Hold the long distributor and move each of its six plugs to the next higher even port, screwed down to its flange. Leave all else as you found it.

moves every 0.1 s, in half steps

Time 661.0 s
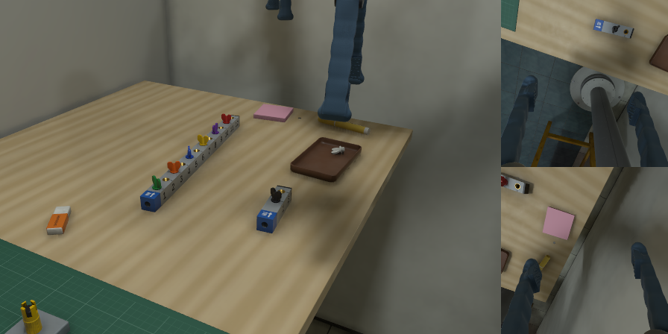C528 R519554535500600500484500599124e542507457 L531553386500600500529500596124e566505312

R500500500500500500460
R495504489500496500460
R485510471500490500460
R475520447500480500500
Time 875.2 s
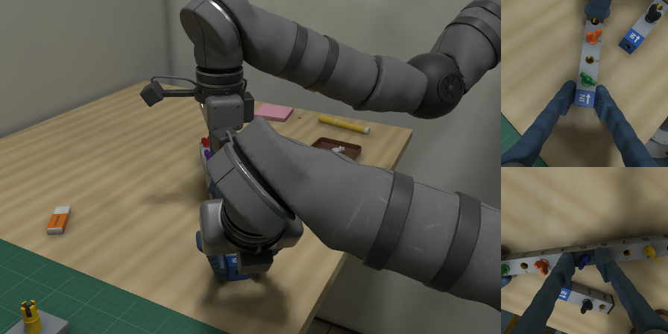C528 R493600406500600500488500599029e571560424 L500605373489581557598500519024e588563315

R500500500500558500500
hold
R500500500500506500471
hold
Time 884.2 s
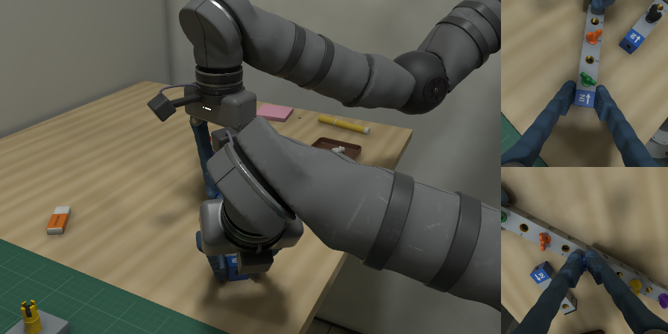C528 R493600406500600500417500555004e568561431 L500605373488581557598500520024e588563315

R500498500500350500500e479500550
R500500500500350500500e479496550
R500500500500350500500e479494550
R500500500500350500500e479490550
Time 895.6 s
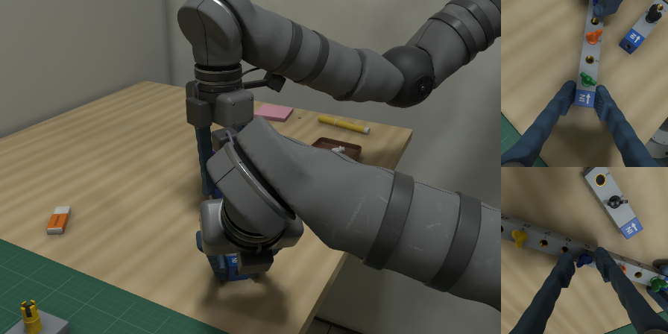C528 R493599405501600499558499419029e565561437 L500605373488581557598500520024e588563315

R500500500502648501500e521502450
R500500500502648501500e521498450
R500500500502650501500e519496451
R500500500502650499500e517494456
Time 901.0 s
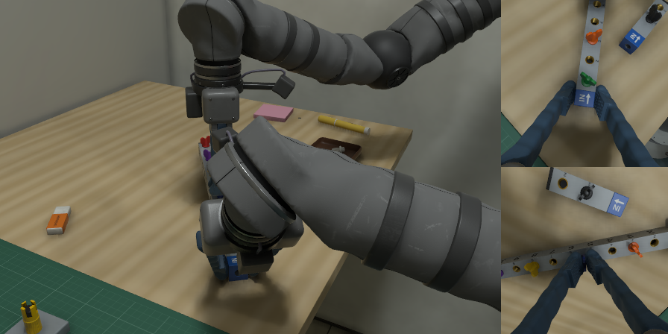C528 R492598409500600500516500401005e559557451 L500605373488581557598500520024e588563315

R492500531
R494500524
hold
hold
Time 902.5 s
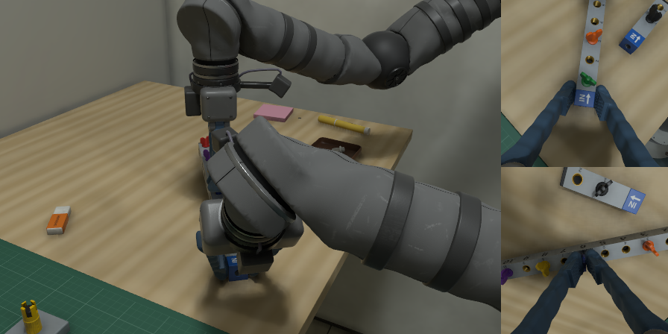C528 R491599413500600500512500401005e560558453 L500605373488581557598500520024e588563315

R500504500500628500500
R500504500500642500500e519516457
R500504500500646500500e518514455
R500504500500648500500e520512453
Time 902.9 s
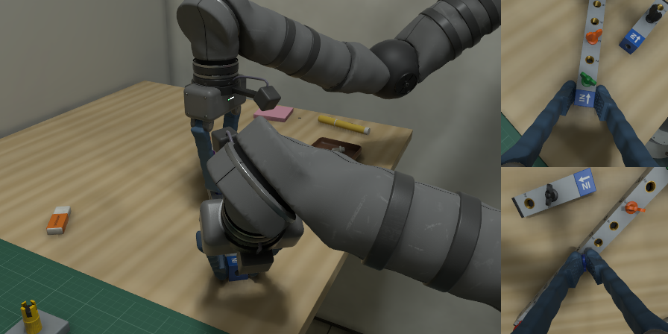C528 R491599413500600500443500418005e563561447 L500605373488581557598500520024e588563315

R500504500500648500500e521510448
R500504500502648499500e520506446
R500504500502648499500e520504445
R500504500502648499500e520500445
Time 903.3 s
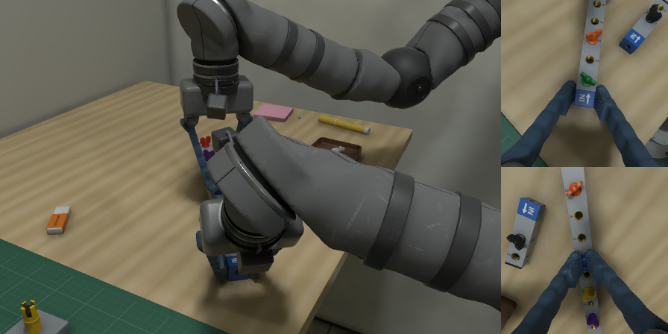C528 R491599413500600500401500485004e566562439 L500605373488581557598500520024e588563315

R500504500500648500500e518500447
R501504502500646500500e517496449
R501504502500646500500e516494454
R502504501500648500500e515494456
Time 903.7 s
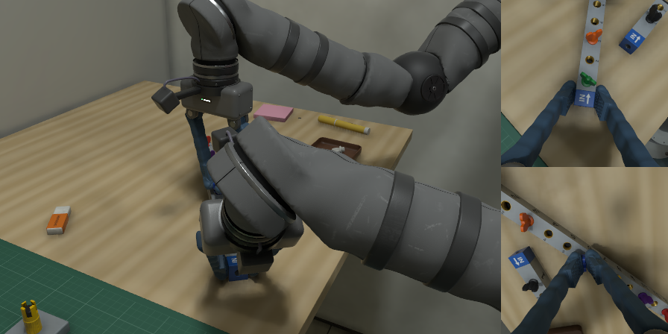C528 R491599413500600500421500562004e568562431 L500605373488581557598500520024e588563315

R502504499500648500500e512492461
R502504499500648500500e511492466
R502504499500648500500e508490471
R502504499500648500500e504496486
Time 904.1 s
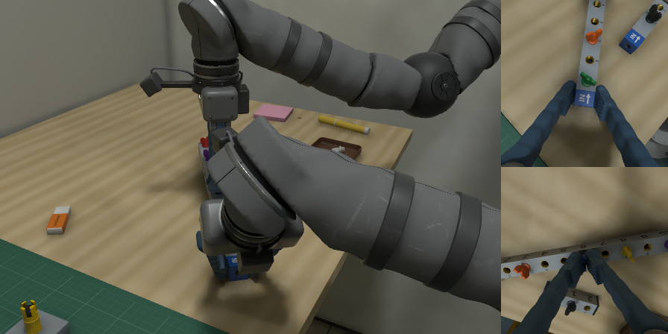C528 R491599413500600500491500600004e570560425 L500605373488581557598500520024e588563315

R502504499500648500500e501498496
R502504499500640500523e501498498
R502504499499602498500
hold
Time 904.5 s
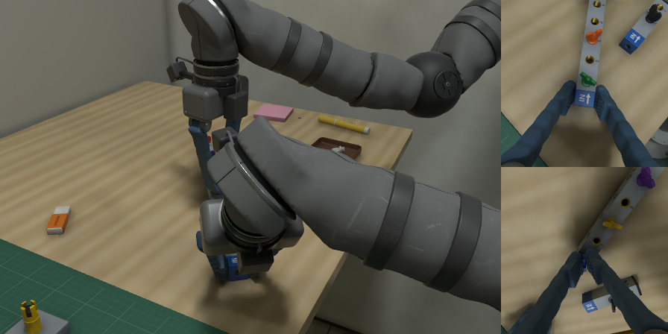C528 R491599413500600500563500578004e570560424 L500605373488581557598500520024e588563315

hold
hold
hold
R498498501501494502500
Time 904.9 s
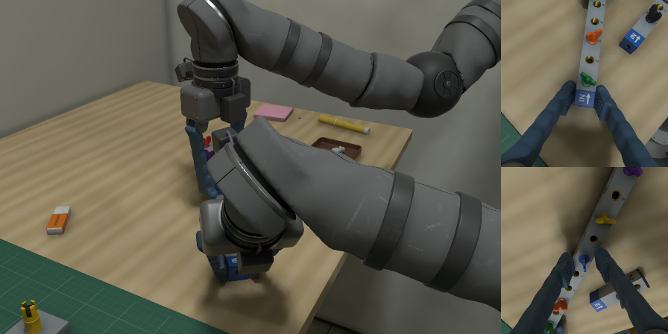C528 R492600413501600500570500572029e570560424 L500605373488581557598500520024e588563315

R498498501501454502500
R500498500500408500500
R500500500500372500500e493508525
R500500500500356500500e491510534
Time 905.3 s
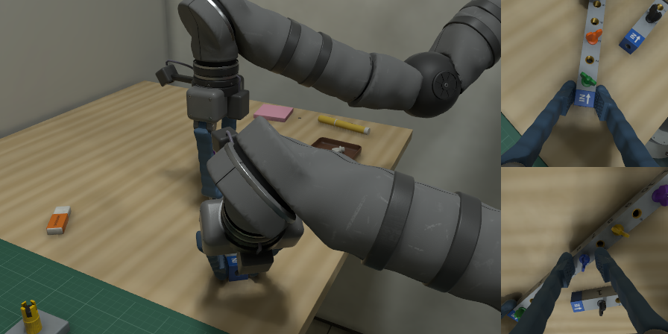C528 R491599413500600500528500596029e570560425 L500605373488581557598500520024e588563315

R500500500500352500500e490510538
R501500502500350500500e489508541
R500500500499350498500e485506544
R500500500499350498500e485504548
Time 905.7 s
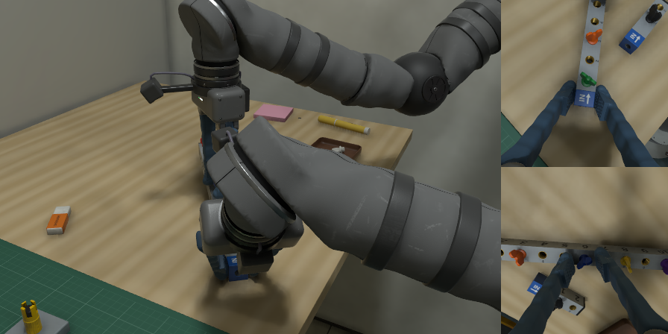C528 R491599413500600500448499585029e568562431 L500605373488581557598500520024e588563315

R500500500499350498500e483502551
R500500500499350498500e484502552
R500500500498350499500e482500553
R500500500498350501500e482496553
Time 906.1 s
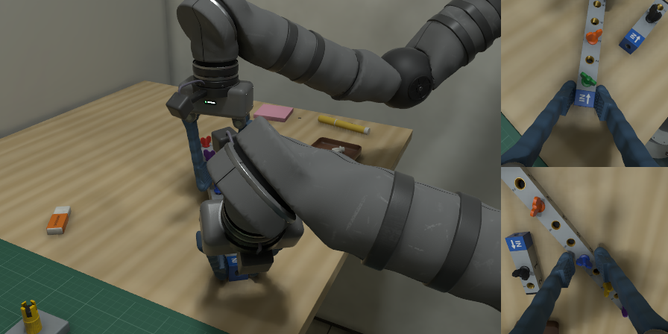C528 R491599413500600500402500518029e565562440 L500605373488581557598500520024e588563315

R500500500498350501500e482494553
R500500500500350500500
R500498500500352500500
R501500502499352498500
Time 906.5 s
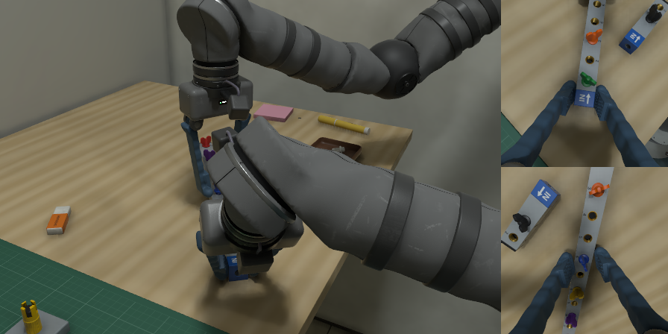C528 R491599413500600501421500439029e562561448 L500605373488581557598500520024e588563315

R501500502499352498500
R501500502498350499500
R500498500498350499500e489490528
R500500500498350501500e494494516
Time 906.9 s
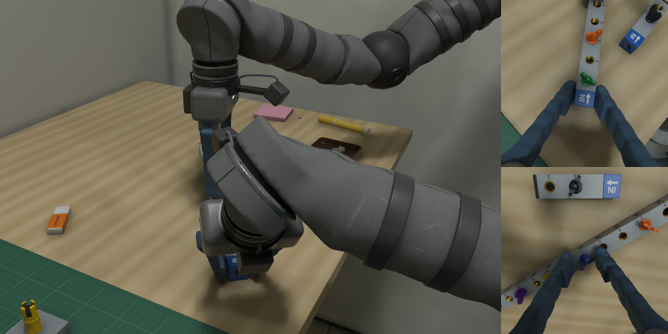C528 R491599413500600500492500400029e560558454 L500605373488581557598500520024e588563315

R501500498498350501500e500498506
R500500500500350500500e501500502
R501500502500350500500e500500500
R500500500500350500500e500500500
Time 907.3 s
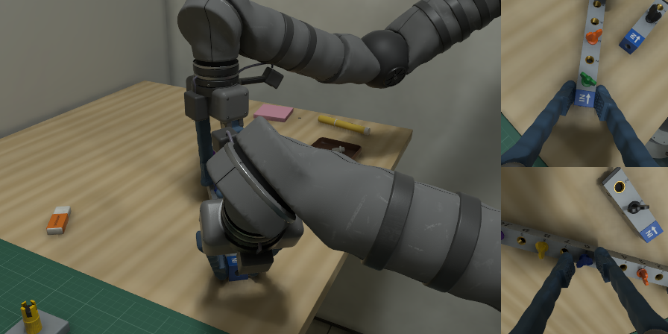C528 R491599413500600500569500427029e560558455 L500605373488581557598500520024e588563315

R500498500500350500500e500500500
R500500500500350500500e500500500
R500500500500350500500e500500500
R500500500499358498500e497496505
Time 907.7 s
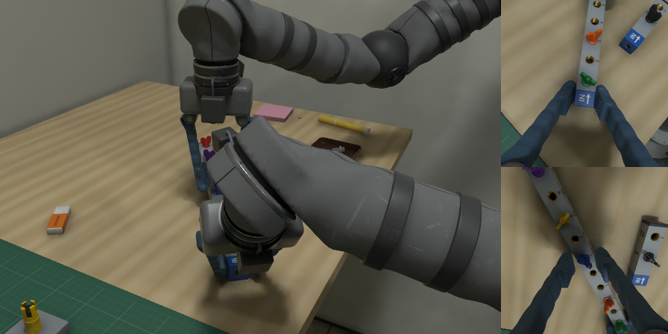C528 R491599413500600500600500503029e560558455 L500605373488581557598500520024e588563315

R500500500500398500500
R500498500500442500500
hold
R500500500500494500471
